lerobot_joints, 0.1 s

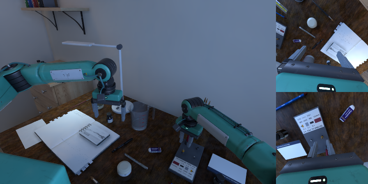R joints 88 68 -90 101 88 -88 64, 566 -438 91, 1 -1 -100, 52 85 0, 31. L joints 103 6 -83 93 -77 97 -91, 492 -96 251, 0 0 -100, 0 100 0, 110. Torso joints 510. Base. Camera 11 -314 650, 86 17 -48, 20 -98 1
{"right_j1.pos": 88.2, "right_j2.pos": 68.3, "right_j3.pos": -90.3, "right_j4.pos": 100.5, "right_j5.pos": 88.1, "right_j6.pos": -87.8, "right_j7.pos": 63.5, "right_grip.pos": 28, "left_j1.pos": 102.6, "left_j2.pos": 6.0, "left_j3.pos": -83.2, "left_j4.pos": 93.1, "left_j5.pos": -77.0, "left_j6.pos": 97.3, "left_j7.pos": -91.3, "left_grip.pos": 100, "t1.pos": 510.1, "forward.pos": 0.0, "left.pos": 0.0, "turn_left.pos": 0.0}

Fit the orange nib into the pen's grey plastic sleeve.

{"right_j1.pos": 86.9, "right_j2.pos": 68.4, "right_j3.pos": -90.5, "right_j4.pos": 100.6, "right_j5.pos": 87.5, "right_j6.pos": -86.4, "right_j7.pos": 56.5, "right_grip.pos": 28, "left_j1.pos": 102.6, "left_j2.pos": 6.0, "left_j3.pos": -83.2, "left_j4.pos": 93.1, "left_j5.pos": -77.0, "left_j6.pos": 97.3, "left_j7.pos": -91.3, "left_grip.pos": 100, "t1.pos": 510.1, "forward.pos": 0.0, "left.pos": 0.0, "turn_left.pos": 0.0}
